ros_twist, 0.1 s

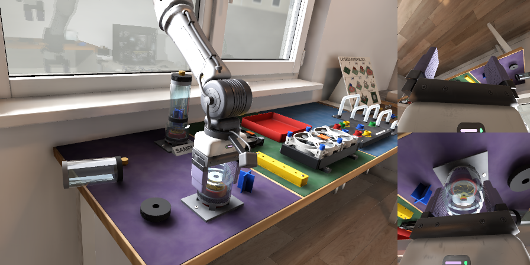R 221 -165 59, 0 0 -100, 64 -77 0, 72. L 522 165 284, 0 0 -100, 0 -100 0, 94. Base. Camera 752 -178 360, -93 -6 -36, -10 99 10

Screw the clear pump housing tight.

right_twist: {linear: {x: 0.000, y: 0.000, z: 0.000}, angular: {x: 0.00, y: 0.00, z: -0.20}}
right_gripper: {position: 0.068}
left_twist: {linear: {x: 0.000, y: 0.000, z: 0.000}, angular: {x: 0.00, y: 0.00, z: 0.00}}
left_gripper: {position: 0.094}
cmd_vel: {linear: {x: 0.000, y: 0.000}, angular: {z: 0.00}}
